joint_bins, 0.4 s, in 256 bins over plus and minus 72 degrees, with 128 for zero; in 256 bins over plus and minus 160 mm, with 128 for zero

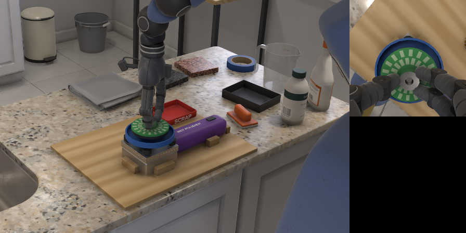R joints 146 10 -133 112 -41 40 -120, 661 18 1062, 0 1 -100, 62 -78 -1, 20, tips 0 -23 176, 15 20 177, -15 20 177. Torso joints 565. Base. Camera -369 880 1784, 65 -60 -47, -66 -75 4

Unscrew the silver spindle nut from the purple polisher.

134 122 118 129 142 130 57 9 128 128 128 128 128 128 128 128 128 128 128 128 128
